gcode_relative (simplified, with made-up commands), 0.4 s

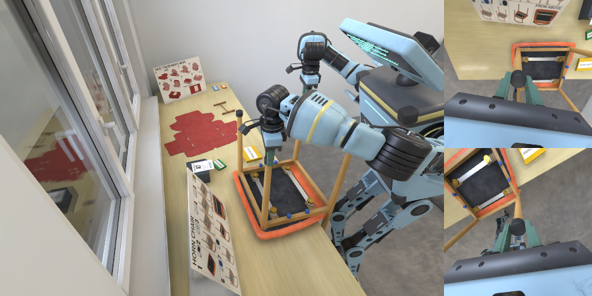R 342 -192 427, 0 0 -100, -1 -100 0, 29. L 565 200 427, -1 0 -100, 0 -100 0, 29. Base. Camera 687 784 945, 4 -78 -62, -100 0 -6

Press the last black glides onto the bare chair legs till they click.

T1 G91 G1 X0.3 Y0.6 Z-14.8 A0.0 B0.0 C0.0 S0.0
T2 G91 G1 X-0.2 Y-1.0 Z-15.6 A0.0 B0.0 C0.0 S0.3
